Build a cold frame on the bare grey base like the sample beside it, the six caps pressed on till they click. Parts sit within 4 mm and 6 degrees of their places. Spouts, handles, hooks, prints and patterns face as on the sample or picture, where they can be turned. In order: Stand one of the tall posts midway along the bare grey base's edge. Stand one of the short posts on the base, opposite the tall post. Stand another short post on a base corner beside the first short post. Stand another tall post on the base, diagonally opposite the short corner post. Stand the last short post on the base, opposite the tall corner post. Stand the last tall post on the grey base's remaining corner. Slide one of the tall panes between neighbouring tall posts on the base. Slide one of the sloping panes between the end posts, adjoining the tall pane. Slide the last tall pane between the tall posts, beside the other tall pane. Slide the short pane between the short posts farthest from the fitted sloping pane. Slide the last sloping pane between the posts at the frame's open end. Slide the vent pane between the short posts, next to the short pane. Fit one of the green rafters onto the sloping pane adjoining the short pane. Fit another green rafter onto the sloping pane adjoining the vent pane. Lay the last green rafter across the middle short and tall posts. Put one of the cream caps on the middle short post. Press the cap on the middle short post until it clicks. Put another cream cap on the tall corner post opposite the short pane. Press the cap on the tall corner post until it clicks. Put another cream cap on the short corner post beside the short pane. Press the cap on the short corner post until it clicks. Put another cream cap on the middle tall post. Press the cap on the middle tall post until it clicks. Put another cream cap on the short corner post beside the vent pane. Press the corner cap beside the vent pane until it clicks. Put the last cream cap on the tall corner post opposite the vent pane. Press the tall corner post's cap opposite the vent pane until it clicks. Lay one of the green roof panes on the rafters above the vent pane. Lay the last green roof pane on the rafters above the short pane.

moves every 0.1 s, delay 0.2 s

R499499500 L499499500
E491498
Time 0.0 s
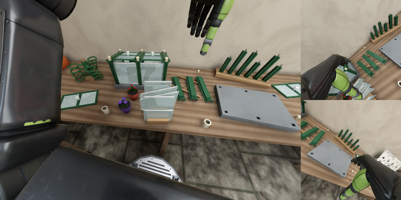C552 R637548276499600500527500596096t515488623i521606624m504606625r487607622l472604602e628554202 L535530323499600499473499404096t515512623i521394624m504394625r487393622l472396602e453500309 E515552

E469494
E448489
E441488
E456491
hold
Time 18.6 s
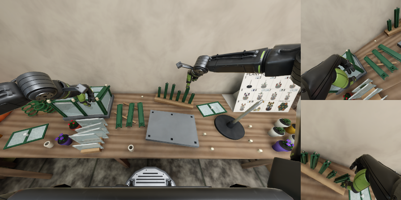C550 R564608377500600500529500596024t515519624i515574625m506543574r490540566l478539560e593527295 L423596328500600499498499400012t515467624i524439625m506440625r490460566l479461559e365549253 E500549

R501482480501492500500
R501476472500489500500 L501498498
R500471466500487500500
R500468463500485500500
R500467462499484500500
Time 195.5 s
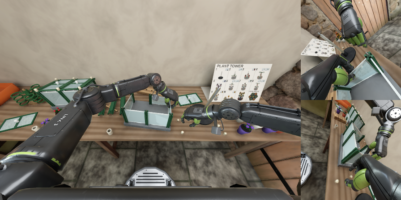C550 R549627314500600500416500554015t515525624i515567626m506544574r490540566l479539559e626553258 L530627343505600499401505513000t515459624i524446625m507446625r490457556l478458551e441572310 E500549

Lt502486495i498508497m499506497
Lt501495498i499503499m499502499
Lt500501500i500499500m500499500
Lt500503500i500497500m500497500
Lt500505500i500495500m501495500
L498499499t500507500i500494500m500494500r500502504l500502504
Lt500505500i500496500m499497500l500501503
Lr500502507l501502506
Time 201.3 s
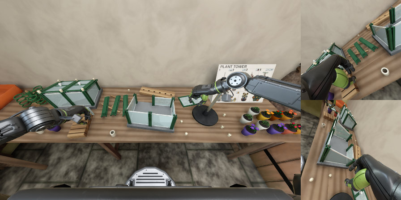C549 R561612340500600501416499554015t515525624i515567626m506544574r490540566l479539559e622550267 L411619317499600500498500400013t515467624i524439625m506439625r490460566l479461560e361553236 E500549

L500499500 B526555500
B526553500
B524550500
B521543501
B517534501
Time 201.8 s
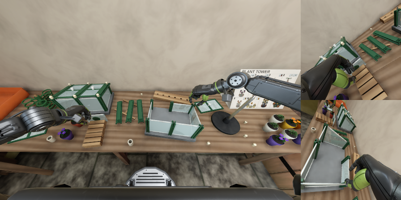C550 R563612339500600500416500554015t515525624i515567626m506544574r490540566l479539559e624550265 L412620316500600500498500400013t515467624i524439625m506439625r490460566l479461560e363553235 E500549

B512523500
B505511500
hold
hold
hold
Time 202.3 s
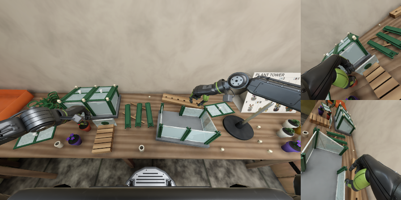C550 R564612339500600500416500554015t515525624i515567626m506544574r490540566l479539559e625550264 L413620316500600500498500400013t515467624i524439625m506439625r490460566l479461560e364553235 E500549

hold
hold
hold
hold
hold
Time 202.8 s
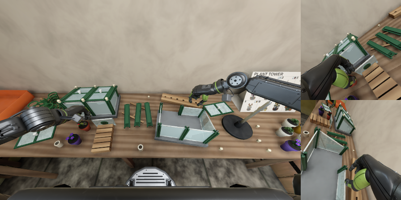C550 R563612339500600500416500554015t515525624i515567626m506544574r490540566l479539559e624550265 L412620317500600500498500400013t515467624i524439625m506439625r490460566l479461560e363553235 E500549

hold
hold
hold
hold
hold
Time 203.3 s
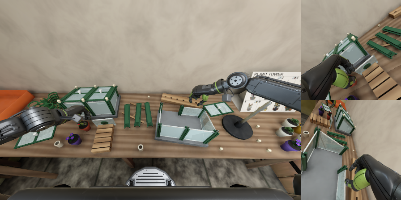C550 R562612339500600500416500554015t515525624i515567626m506544574r490540566l479539559e624550265 L412620317500600500498500400013t515467624i524439625m506439625r490460566l479461560e363553236 E500549

hold
L504500502500499500500
L508502507
L514506514500497500500
L519510519500495500500
L521514521500495500500
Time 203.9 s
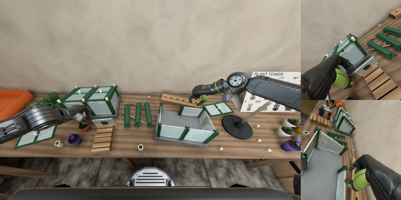C550 R562612339500600500416500554015t515525624i515567626m506544574r490540566l479539559e624550266 L414621319500600500500500400013t515467624i524439625m506439625r490460566l479461560e363554243 E500549

L520516518500495500500
L513514511500496500500
L506510504500498500500
L501505500
hold
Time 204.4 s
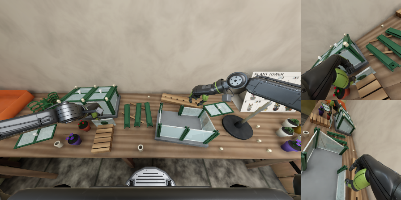C550 R562612339500600500416500554015t515525624i515567626m506544574r490540566l479539559e624550265 L424629328500600499509499400013t515467624i524439625m506439625r490460566l479461560e367559258 E500549

hold
hold
hold
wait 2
L500504499
L499510499
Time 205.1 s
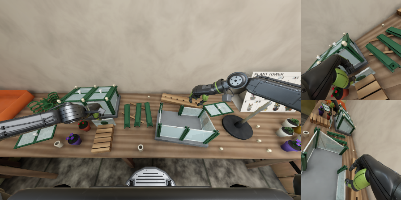C550 R562612339500600500416500554015t515525624i515567626m506544574r490540566l479539559e624550265 L424630328500600499509499400013t515467624i524439625m506439625r490460566l479461560e367559259 E500549

L499514499
L500515499
L500513499
L500509499
L500504499
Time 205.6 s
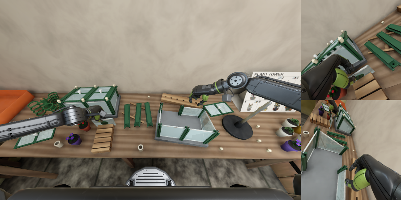C550 R562612339500600500416500554015t515525624i515567626m506544574r490540566l479539559e624550265 L423637328500600499509499400013t515467624i524439625m506439625r490460566l479461560e368561260 E500549

hold
L500499499500499500500
hold
hold
Lt500496500i500505500m500504500
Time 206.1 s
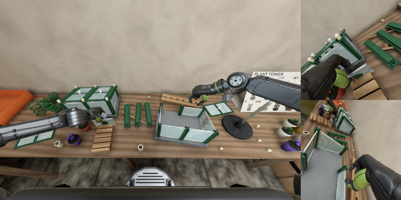C550 R562612339500600500416500554015t515525624i515567626m506544574r490540566l479539559e624550265 L423638328500600499509499400013t515467624i524439625m506439625r490460566l479461560e368562260 E500549

hold
Lt500496500i500505500m500504500
Lt500496500i500506500m500505500
Lt500496500i500505500
Lt500496500i500505500m500505500
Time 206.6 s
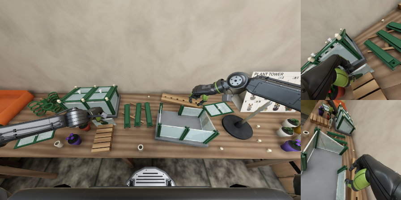C550 R562612339500600500416500554015t515525624i515567626m506544574r490540566l479539559e624550265 L423638328500600499510499400003t515462624i524445626m506444625r490460566l479461560e368562260 E500549

Lt500496499i499503499m500501499
Lt501489495i498506497m500504497r500500498l500499498
Lt502481492i497509496m499507496r500500497l501500497
Lt502480492i497510496m499508496
Li497510496r500500497l501499497
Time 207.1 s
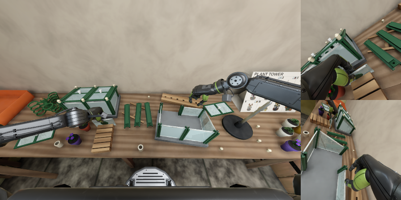C550 R562612339500600500416500554015t515525624i515567626m506544574r490540566l479539559e624550265 L423638328500600499510499400000t515460624i524447626m506447625r490460564l479461558e368562260 E500549

Lr500500497l501500497
Li498511495
Lt503482493r500500497l500500498
hold
R501500499 L500498499i497510496r500499497l500500498
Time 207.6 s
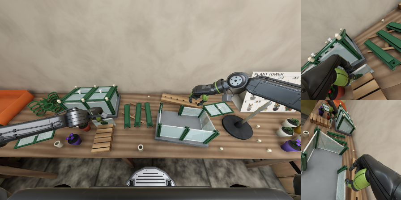C550 R562612339500600500416500554015t515525624i515567626m506544574r490540566l479539559e624550265 L423638328500600499510499400000t515460624i524447626m506447625r490460560l479461554e368562260 E500549

R504502499 L500493499
R509506500 L500487499l500499498
R517511500 L501482499r499499499
R522514500 L501479499
R520513500 L500476499500501500500
